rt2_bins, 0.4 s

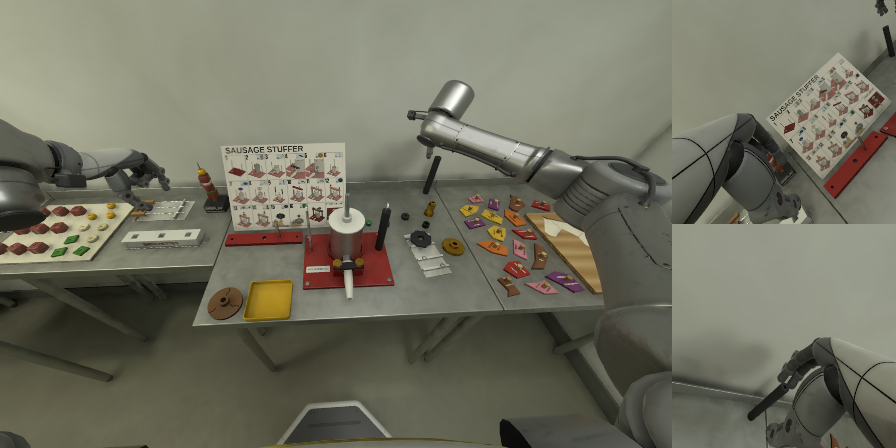R 832 -357 263, 14 -9 -99, 89 -42 17, 54, tips 13 16 134, 26 86 135, 7 86 135, -11 44 71. L 558 377 313, 17 -5 -98, -95 25 -18, 26, tips 14 -22 134, 17 -80 135, 6 -47 80, -11 -43 71. Base. Head -3 46. Camera 136 -4 637, 69 -4 -72, -5 -100 0

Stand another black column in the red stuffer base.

0 178 76 106 126 117 78 124 128 128 128 128 128 128 128 128 128 128 128 128 128 128 128 128 128 128 191 128 128 128 128 128 128 128 128 128 128 128 128 128 128 128 128 128
